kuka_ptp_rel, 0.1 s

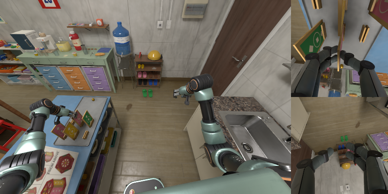R joints 20 20 117 20 -106 -66, 562 -305 319, 50 0 -87, 23 97 13, 26, tips 0 -22 146, 12 21 146, -12 21 147. L joints 35 30 54 38 -77 -119, 630 468 145, 32 -15 -94, 20 98 -8, 0, tips 0 7 145, 12 -7 146, -12 -7 146. Torso joints 842. Base. Camera 134 -11 803, 68 -10 -73, -15 -99 0

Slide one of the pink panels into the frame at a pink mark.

R: GRIP(26.4)
L: PTP_REL {A1 -0.19, A2 0.27, A3 1.08, A4 0.17, A5 -0.76, A6 0.51}
